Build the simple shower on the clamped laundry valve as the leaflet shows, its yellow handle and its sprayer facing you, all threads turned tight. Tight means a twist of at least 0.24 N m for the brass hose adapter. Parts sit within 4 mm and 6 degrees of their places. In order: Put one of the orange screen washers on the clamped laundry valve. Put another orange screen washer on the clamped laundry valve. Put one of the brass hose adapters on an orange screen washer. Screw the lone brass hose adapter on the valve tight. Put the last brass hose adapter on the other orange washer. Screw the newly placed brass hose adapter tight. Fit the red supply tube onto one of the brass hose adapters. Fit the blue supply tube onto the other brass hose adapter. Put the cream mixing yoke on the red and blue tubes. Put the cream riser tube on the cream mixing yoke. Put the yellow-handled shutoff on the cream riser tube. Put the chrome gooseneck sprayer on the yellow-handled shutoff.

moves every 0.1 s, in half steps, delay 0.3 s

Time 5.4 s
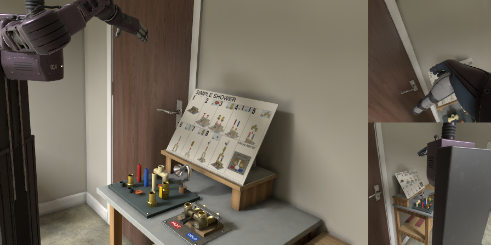C513 R451485537491558581599495514081t513490603i518589604m503590605r489590602l476588586e418490440

B499450544
B499454541
B499458536
B499462532
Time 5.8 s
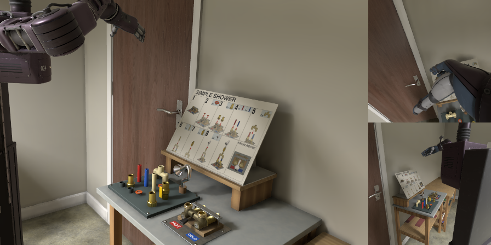C513 R449485527480558579596495528081t513490603i518589604m503590605r489590602l476588586e430490427

B499467528
B499473524
B499478520
B499483515
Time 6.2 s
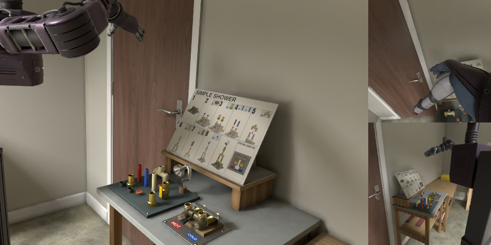C513 R449485520472558576592495538081t513490603i518589604m503590605r489590602l476588586e441489418

B500489510
B500494505
B501495504
B502489510
